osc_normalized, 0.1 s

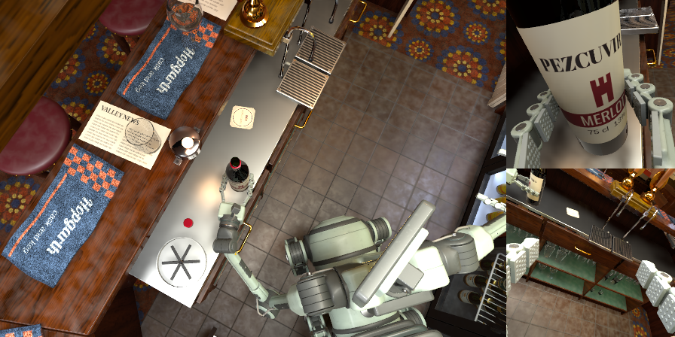R 267 -302 355, 68 67 -30, 73 -63 27, 116. L 497 334 79, 89 -41 -21, -42 -91 0, 71. Camera 224 349 1273, 23 -6 -97, -27 -96 -1

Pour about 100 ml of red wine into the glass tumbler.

[0.000, 0.000, 0.000, 0.000, 0.000, 0.000, -1.00, 0.000, 0.000, 0.000, 0.000, 0.000, 0.000, -0.06]
